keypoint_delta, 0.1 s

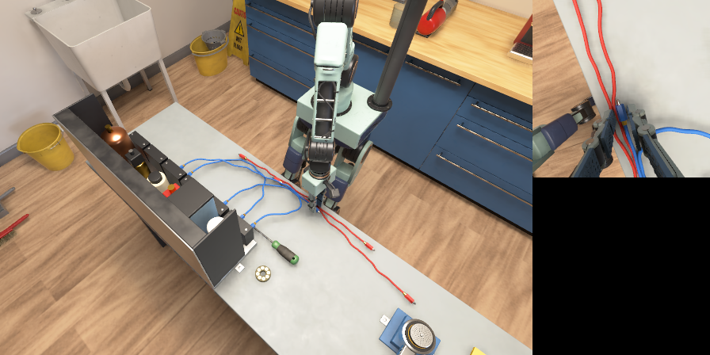R 157 938 536, 6 100 -6, -74 0 -68, 23. Base. Camera 976, -2 82 57, 100 2 0

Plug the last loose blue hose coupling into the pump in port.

R502507500498500501498500501 B500500500
